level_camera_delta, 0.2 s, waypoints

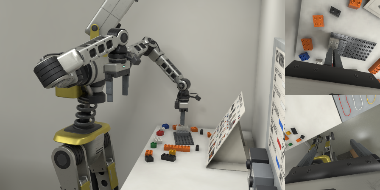R -86 317 1450, 0 100 0, -40 0 -91, 110. L 225 617 2154, 0 100 1, -2 1 -100, 5. Base. Camera 687, 0 21 98, 100 -1 0

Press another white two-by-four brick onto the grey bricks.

R500500500 L500499501500500500503 B500500500
